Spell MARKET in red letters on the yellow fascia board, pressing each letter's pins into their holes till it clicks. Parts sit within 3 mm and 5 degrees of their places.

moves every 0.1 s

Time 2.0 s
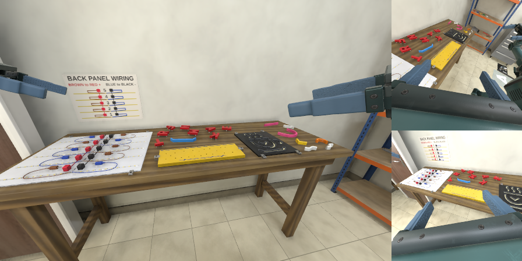C522 R549510309445533577578488561110e628549266 L419508329581540543549495413110e372547261 E497522

hold
R500498500 L500498500
R500494500e500494500 L500494500e500494500
R500488500e501488499 L500488500e500487499
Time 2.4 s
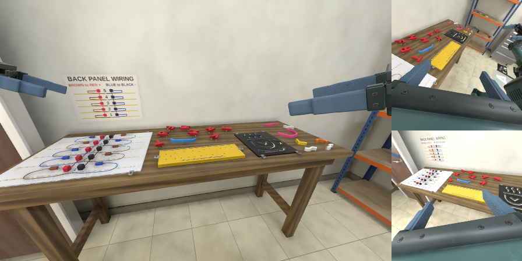C522 R549510309445533577578488561110e628549266 L419508329581540543549495413110e372547261 E497522

R500482500e499483502 L500482500e500483501
R500477500e498478504 L500477500e501479503
R500474500e498475504 L500474500e501476503
R500475500e499475502 L500475500e500476501
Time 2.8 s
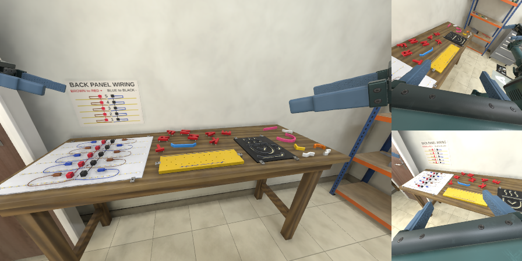C522 R549509309445533577578488561110e627549268 L419507329581540543549495413110e372548262 E497522

R500476500e500477500 L500477500e500477500
R500478500e500477499 L500478500e500477499
R500480500e500480500 L500480500e500480500
R500481500e500482501 L500481500e500482500
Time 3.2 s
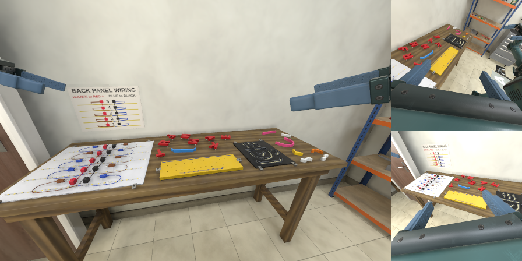C522 R549508309445533577578488561110e627548268 L419506329581540543549495413110e372547262 E497522

R500482500e500482499 L500482500e500482500
R500483500e500482499 L500482500e500482500
R500484500e500484499 L500484500e499484499
R500483500e500483499 L500483500e499482499
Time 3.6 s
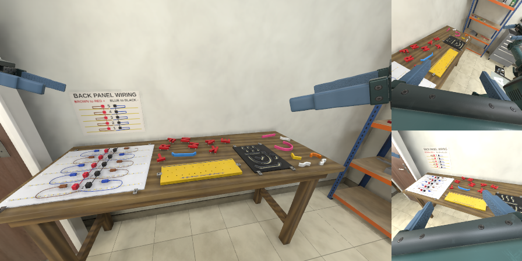C522 R549509309445533577578488561110e627549268 L419507329581540543549495413110e372547262 E497522

R500479500e500478500 L500478500e500478500
R500477500e500477499 L500477500e500478500
R500477500e500477499 L500478500e500478500
R500479500e500478499 L500479500e500478499
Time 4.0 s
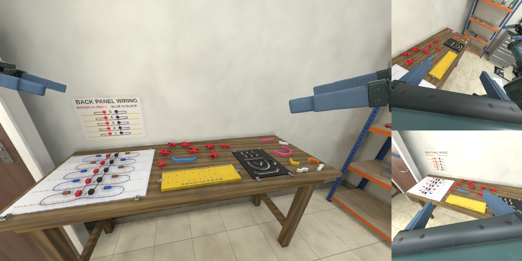C522 R549509309445533577578488561110e627549268 L419507329581540543549495413110e372548262 E497522

R500481500e500481499 L500481500e499480499
R500486500e503484494 L500486500e498483496
R499492500e502490494 L500492500e498490496
hold
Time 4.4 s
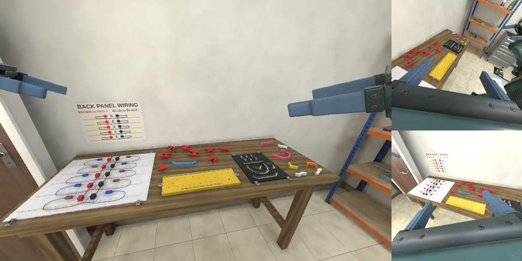C522 R548511309445533577578488561110e628549266 L419509329581540543549495413110e371547261 E497522

hold
hold
hold
hold
B503500501
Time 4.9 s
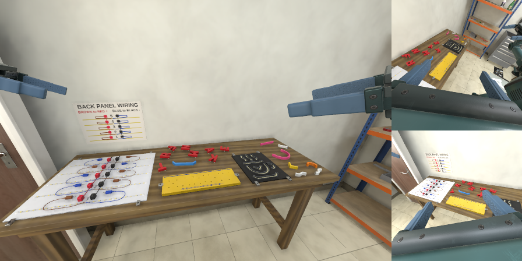C522 R548511309445533577578488561110e628549266 L419508329581540543549495413110e371547261 E497522

B511501503
B522501505
B534502508
B545503510
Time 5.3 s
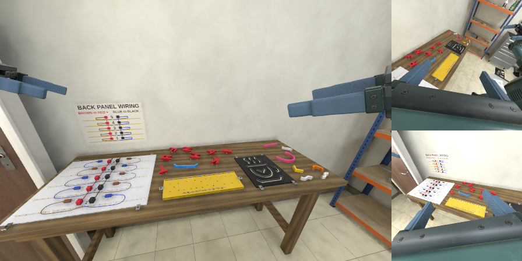C522 R548510309445533577578488561110e628549267 L419508329581540543549495413110e371547262 E497522

B553504513
B560504514
B563505515
B566505516
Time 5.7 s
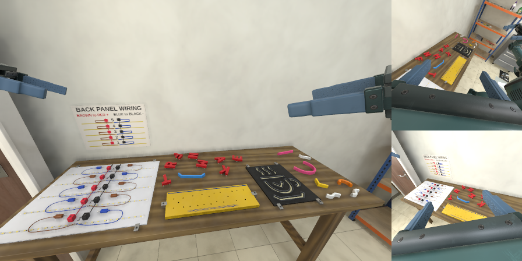C522 R548511309445533577578488561110e628549266 L419508329581540543549495413110e371547261 E497522

B567505516
B564504515
B560504515
B554504514
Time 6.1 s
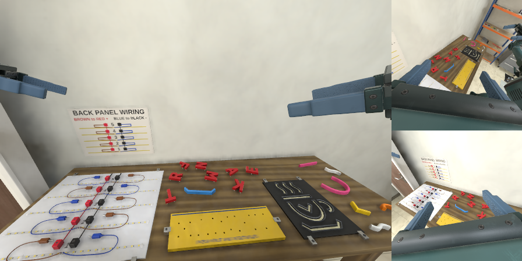C522 R548511309445533577578488561110e628549266 L419508329581540543549495413110e371547261 E497522

B545503511
B534502508
B524502506
B512501503
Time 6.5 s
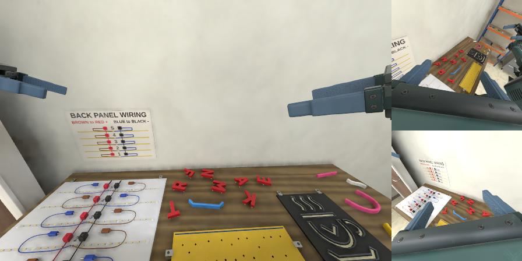C522 R548511309445534577578488561110e628549266 L419508329581540543549495413110e371547261 E497522

hold
hold
hold
hold
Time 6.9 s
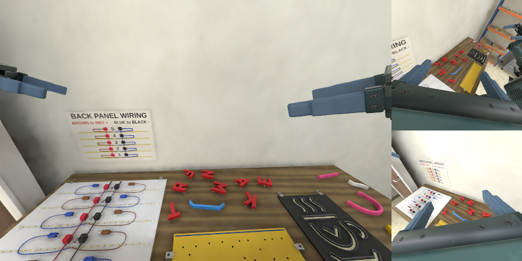C522 R548510309445533577578488561110e628549266 L419508329581540543549495413110e371547261 E497522

hold
hold
hold
E492510
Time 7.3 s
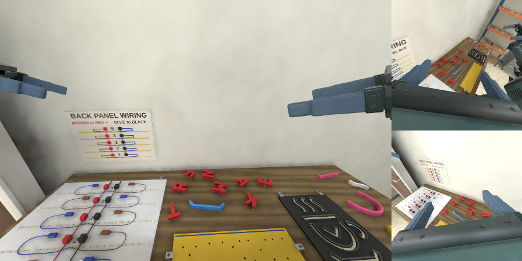C522 R548510310445533577578488561110e628549266 L419508329581540543549495413110e371547261 E497523

E474535
E453564
E440583
E441581
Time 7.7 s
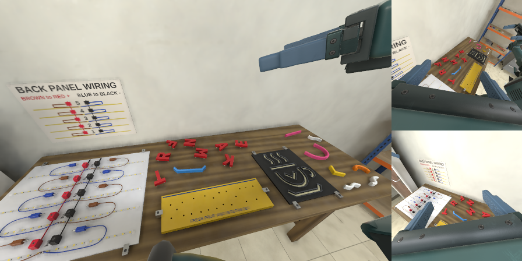C537 R532505318432533566566488574110e619543290 L402503314572540557564495423110e367541238 E486537

E458557
hold
hold
hold
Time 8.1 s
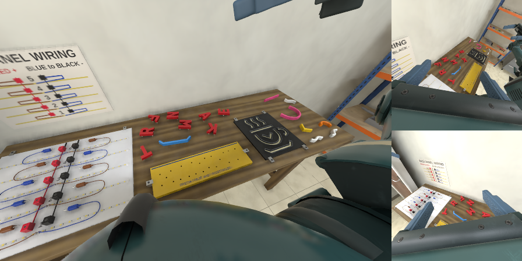C545 R522502323426533558557488581110e611540304 L393500304565540565572495431110e367538225 E480546

hold
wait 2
R496511510499503499469
R492522522498506499500
R488528532498507499500
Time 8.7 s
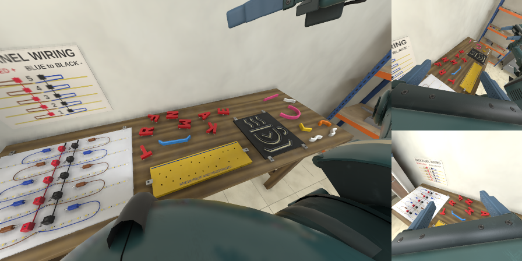C545 R521506327428535560561488579095e611541305 L393499304565540565572495431110e367538225 E480546

R487530538498508499500
R484533539498509499500
R482534539497510498500
R480534536497510498500
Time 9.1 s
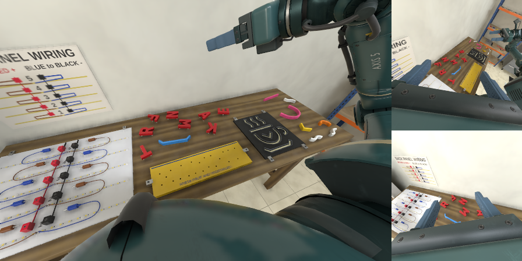C545 R514520344437539567570490571079e606547309 L393499304565540565572495431110e367538225 E480546

R478536534497510499500
R476539530497511499500
R475541524497512499500
R477545515496513499500
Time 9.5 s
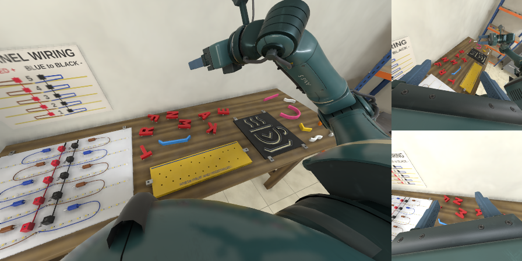C545 R504536357449543574580492559079e594555317 L393499304565540565572495431110e367538225 E480546

R480548507496513499500
R486550498496514499500
R491552491495515499500
R494553490495515500500e480523500
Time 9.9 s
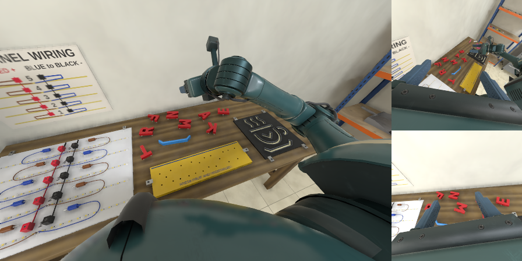C545 R498557357466549580591494542079e583565321 L393499304565540565572495431110e367538225 E480546

R494553495495514500500e485513501
R492553503495514500500e484505504
R488552510495514500500e481491511
R486550515495514500500e477484514
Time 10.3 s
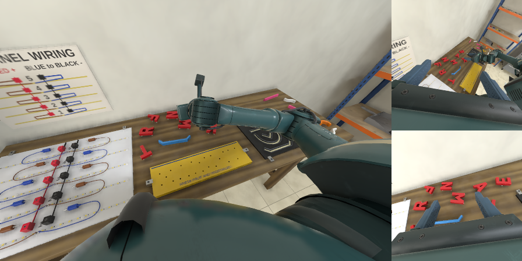C545 R494580358483555582597497523079e576567323 L393499304565540565572495431110e367538225 E480546

R485548518496514500500e473488513
R485547518496513501500e470496509
R485544517495512502500e470500506
R487537514496510501500e472498505
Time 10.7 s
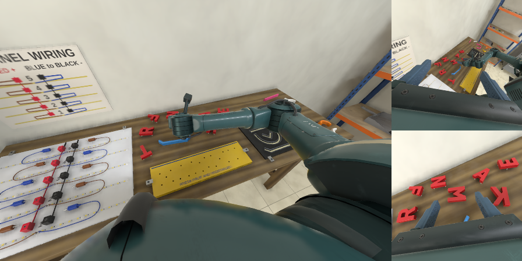C545 R488600366498559581600499503079e564565327 L393500304565540565572495431110e367538225 E480546

R489528510497507501500e477494505
R494515505498504501500e487494503
hold
R500501500
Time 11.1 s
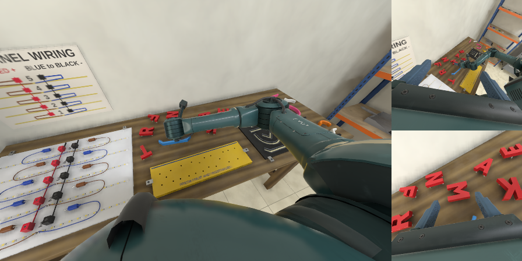C545 R485608368504561579600500495079e557563328 L393500304565540565572495431110e367538225 E480546

hold
R500501502
R501506510e499495502
R502513518e497491503
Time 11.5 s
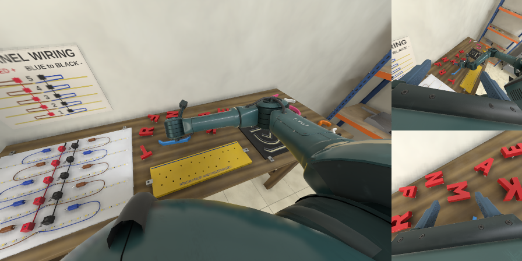C545 R485609370503562579600500496079e557562328 L393500304565540565572495431110e367538225 E480546

R501515521e495491503
R501515519e493491503
R501514513500500500500e494495502
R501514508e495498501
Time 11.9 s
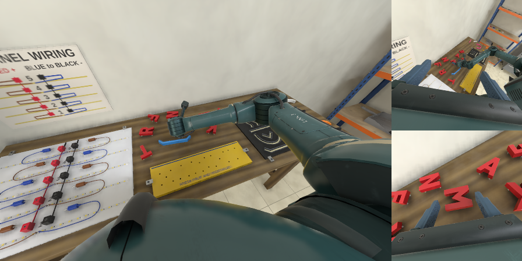C545 R485615378504562579600500495079e555559330 L393499304565540565572495431110e367538225 E480546

R500514503500500500500e495500500
R500512501e495499500
R500508499
hold
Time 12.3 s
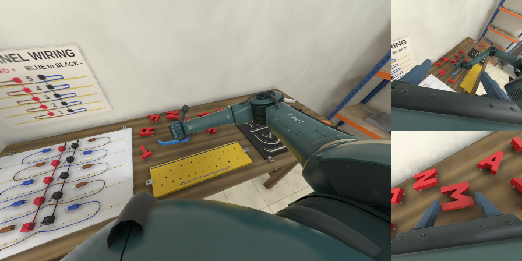C545 R485620379504561579600500495079e553559330 L393500304565540565572495431110e367538225 E480546

hold
hold
R500500500500500500460
R500500500500500500460
R500500500500500500460
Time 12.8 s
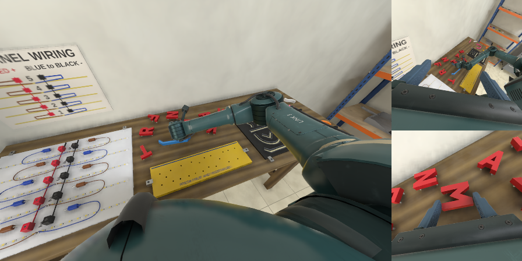C545 R485620379504561579600500495067e553559330 L393500304565540565572495431110e367538225 E480546

R500500500500500500460
R500500500500500500490
R500500500500500500490
R500500500500500500490
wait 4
R500489500500499500500
R499479500500498500500
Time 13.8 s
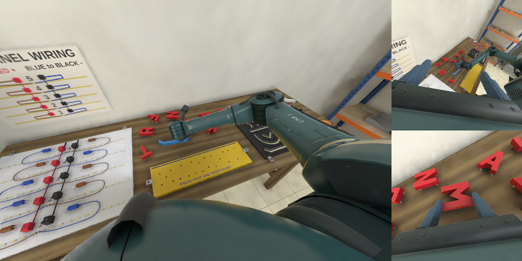C545 R485619378503562579600500496066e554558330 L393500304565540565572495431110e367538225 E480546

R498476500500493500500
R497481497500486500500
R497483493500482500500
R496484487500481500500
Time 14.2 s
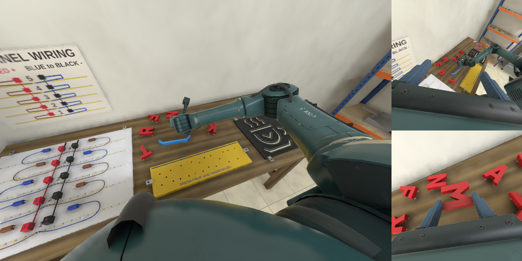C545 R484610377489561578599500514066e561552330 L393500304565540565572495431110e367538225 E480546

R494488482500481500500e521486499
R494491479500481500500
R494494477500481500500
R495496477500481500500
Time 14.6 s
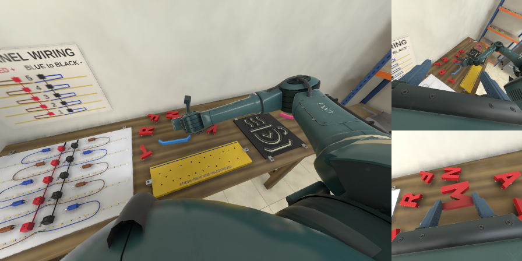C545 R482605369468561572591500541066e571547329 L393499304565540565572495431110e367538225 E480546

R495497477499481500500
R495498476499481500500
R495499475500481500500
R495500475500481500500e516494495
